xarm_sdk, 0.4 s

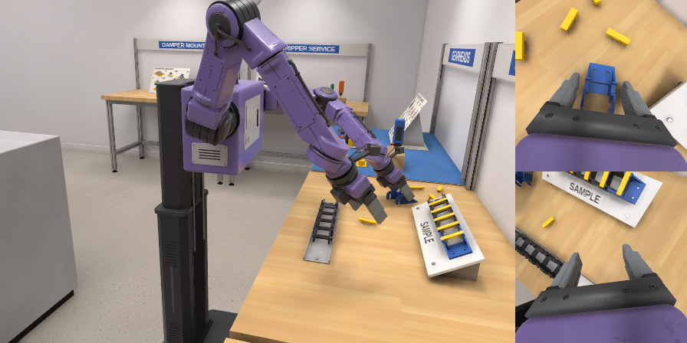R 488 -292 161, 49 42 -77, 64 -77 0, 75. L 634 231 35, 56 35 -75, 53 -85 0, 75. Base. Camera 425 -1237 537, -21 93 -30, 97 22 2
right.set_servo_cartesian([487.9, -291.6, 160.7, -179.8, -40.1, 39.7])
right.set_gripper_position(677)
left.set_servo_cartesian([634.0, 230.6, 34.7, 180.0, -41.4, 32.1])
left.set_gripper_position(678)
base.move(0.0, 0.0, 0.0)

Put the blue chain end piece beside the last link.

left.set_servo_cartesian([634.3, 230.5, 34.3, 179.9, -41.3, 32.1])
left.set_gripper_position(406)
